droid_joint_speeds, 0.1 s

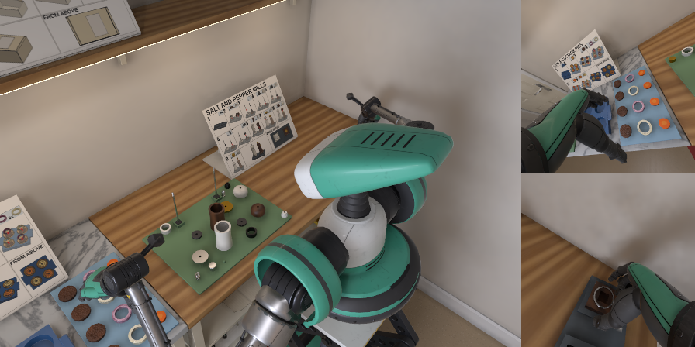R joints 74 84 -81 57 64 -49 76, 443 -783 54, 25 2 -97, 10 -100 1, 52, tips 15 1 124, 15 92 125, 6 43 74, -10 41 64, -22 40 57. L joints -4 55 56 126 64 -108 16, 342 480 239, 0 0 -100, -96 -26 0, 96, tips 15 12 123, 21 -106 124, 4 -106 125, -13 -107 122, -28 -104 102. Torso joints 263. Base. Camera -231 600 1037, 52 -55 -65, -73 -69 0

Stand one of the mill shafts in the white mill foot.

[0.05, 0.09, 0.12, 0.66, -0.28, -0.26, 0.35, 0.47, 0.000, 0.000, 0.000, 0.000, 0.000, 0.000, 0.000, 0.000, 0.000, 0.000, 0.000, 0.000, 0.000, 0.000, 0.000, 0.00, 0.00, 0.00, 0.00, 0.00, 0.00, 0.00, 0.00, 0.000, 0.000, 0.000, 0.000, 0.000, 0.000, 0.000, 0.000, 0.000, 0.000, 0.000, 0.000, 0.000, 0.000, 0.000, 0.000, 0.000, 0.000, 0.00]
